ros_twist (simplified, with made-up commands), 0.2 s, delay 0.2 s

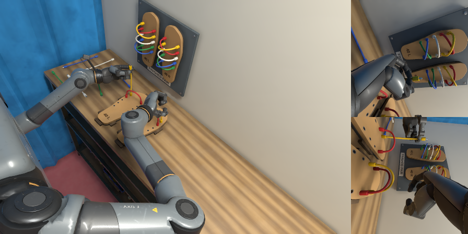R 608 0 137, 83 -22 -50, 41 86 31, 8, tips 17 29 108, 25 64 109, 6 44 75, -13 40 67. L 591 220 170, 56 -79 24, -81 -46 37, 0, tips 18 -37 107, 24 -50 108, 6 -44 69, -13 -41 61. Base. Camera 166 -424 779, 51 42 -75, 75 -65 15

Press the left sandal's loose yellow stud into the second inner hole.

right_twist: {linear: {x: 0.000, y: 0.000, z: 0.000}, angular: {x: 0.00, y: 0.00, z: 0.00}}
right_gripper: {position: 0.009}
right_thumb: {thumb_x: 0.000, thumb_y: 0.000, thumb_z: 0.000}
right_index: {index_x: 0.000, index_y: 0.000, index_z: 0.000}
right_middle: {middle_x: 0.000, middle_y: 0.000, middle_z: 0.000}
right_ring: {ring_x: 0.000, ring_y: 0.000, ring_z: 0.000}
left_twist: {linear: {x: -0.029, y: -0.058, z: -0.009}, angular: {x: 0.63, y: -0.18, z: -0.04}}
left_gripper: {position: 0.000}
left_thumb: {thumb_x: 0.000, thumb_y: 0.000, thumb_z: 0.000}
left_index: {index_x: 0.000, index_y: 0.005, index_z: 0.000}
left_middle: {middle_x: 0.000, middle_y: 0.000, middle_z: -0.009}
left_ring: {ring_x: 0.000, ring_y: -0.005, ring_z: -0.012}
cmd_vel: {linear: {x: 0.000, y: 0.000}, angular: {z: 0.00}}
